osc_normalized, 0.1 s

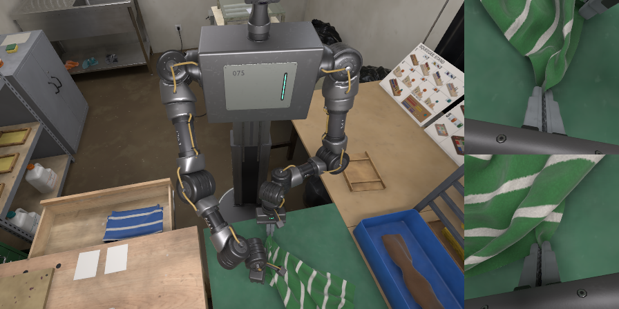R 539 0 854, 5 18 -98, 97 -24 0, 3. L 394 44 875, 34 1 -94, 1 -100 0, 2. Base. Camera 784 -81 1864, -63 -1 -77, 2 100 -4

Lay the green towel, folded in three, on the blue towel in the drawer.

[0.011, -0.033, 0.023, 0.006, 0.001, -0.048, 0.90, 0.001, 0.004, 0.004, 0.000, 0.012, -0.056, 1.00, 0.000, 0.000, 0.000]
